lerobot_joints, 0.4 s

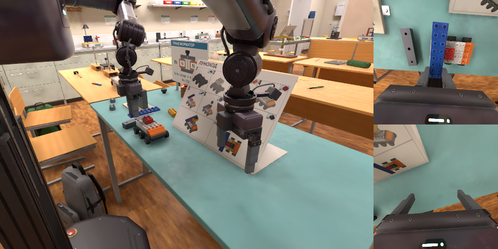R joints 85 58 -106 98 -71 -5 129, 457 -304 112, 0 0 -100, 0 -100 0, 110. L joints 85 33 -116 127 -69 -21 15, 283 108 96, 0 0 -100, 23 -97 0, 31. Torso joints 771. Base. Camera 190 -657 402, 34 83 -44, 92 -39 -2
{"right_j1.pos": 85.3, "right_j2.pos": 58.5, "right_j3.pos": -105.7, "right_j4.pos": 98.2, "right_j5.pos": -70.7, "right_j6.pos": -5.2, "right_j7.pos": 129.3, "right_grip.pos": 100, "left_j1.pos": 84.8, "left_j2.pos": 32.8, "left_j3.pos": -116.0, "left_j4.pos": 127.3, "left_j5.pos": -69.2, "left_j6.pos": -20.8, "left_j7.pos": 14.8, "left_grip.pos": 28, "t1.pos": 771.0, "forward.pos": 0.0, "left.pos": 0.0, "turn_left.pos": 0.0}

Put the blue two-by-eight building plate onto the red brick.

{"right_j1.pos": 85.3, "right_j2.pos": 58.4, "right_j3.pos": -105.7, "right_j4.pos": 98.2, "right_j5.pos": -70.7, "right_j6.pos": -5.2, "right_j7.pos": 129.3, "right_grip.pos": 100, "left_j1.pos": 83.1, "left_j2.pos": 33.3, "left_j3.pos": -117.2, "left_j4.pos": 126.2, "left_j5.pos": -67.7, "left_j6.pos": -22.6, "left_j7.pos": 13.4, "left_grip.pos": 0, "t1.pos": 771.0, "forward.pos": 0.2, "left.pos": -0.1, "turn_left.pos": 0.0}
